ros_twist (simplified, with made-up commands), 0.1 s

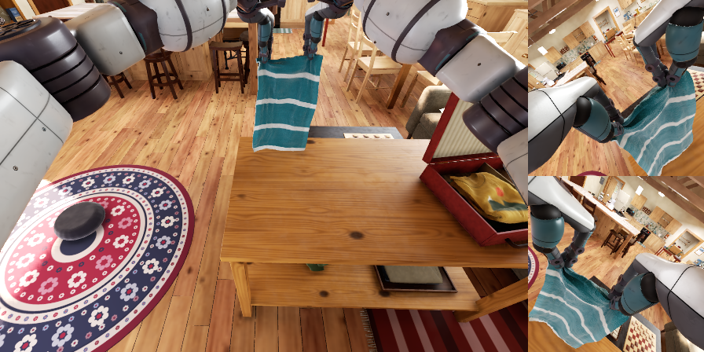R 1019 -156 1211, 15 5 -99, 97 20 16, 0, tips 22 49 154, 31 63 155, 7 61 154. L 1023 -6 1201, 15 -6 -99, -96 22 -16, 0, tips 22 -45 153, 31 -62 155, 7 -62 153. Base. Head 0 45. Camera 195 0 1449, 71 0 -71, 0 -100 0

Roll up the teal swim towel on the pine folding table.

right_twist: {linear: {x: 0.035, y: -0.001, z: 0.012}, angular: {x: 0.00, y: -0.08, z: 0.01}}
right_gripper: {position: 0.000}
right_thumb: {thumb_x: 0.000, thumb_y: 0.000, thumb_z: 0.000}
right_index: {index_x: 0.000, index_y: 0.000, index_z: 0.000}
right_middle: {middle_x: 0.000, middle_y: 0.000, middle_z: 0.000}
left_twist: {linear: {x: 0.032, y: -0.002, z: 0.013}, angular: {x: -0.01, y: -0.07, z: -0.08}}
left_gripper: {position: 0.000}
left_thumb: {thumb_x: 0.000, thumb_y: 0.000, thumb_z: 0.000}
left_index: {index_x: 0.000, index_y: 0.000, index_z: 0.000}
left_middle: {middle_x: 0.000, middle_y: 0.000, middle_z: 0.000}
cmd_vel: {linear: {x: 0.000, y: 0.000}, angular: {z: 0.00}}
head: {pan: 0.00, tilt: 0.00}
